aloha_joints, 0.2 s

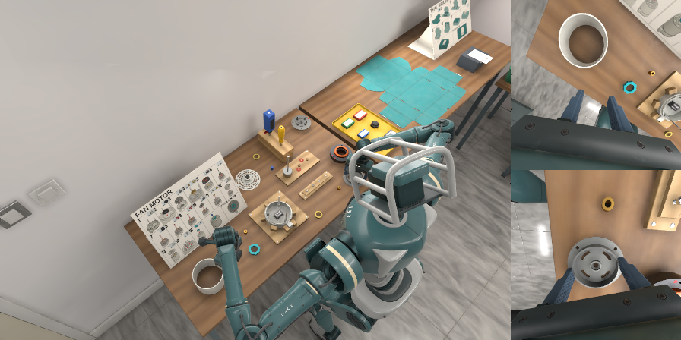R joints 71 78 -93 131 -107 77 -53, 310 -303 802, 0 -1 -100, 95 30 -1, 78. L joints 121 93 -109 122 -85 101 -128, 320 414 961, 0 0 -100, 39 -92 0, 43. Torso joints 339. Base. Camera -100 600 2147, 46 -35 -82, -66 -75 -4
[2.117, 1.629, -1.904, 2.124, -1.484, 1.769, -2.234, 0.39, 1.235, 1.362, -1.617, 2.283, -1.875, 1.344, -0.921, 0.71, 0.339, 0.000, 0.000, 0.000]

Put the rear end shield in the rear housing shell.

[2.117, 1.630, -1.904, 2.124, -1.484, 1.769, -2.235, 0.39, 1.252, 1.367, -1.599, 2.298, -1.850, 1.369, -0.910, 0.62, 0.339, 0.000, 0.000, 0.000]
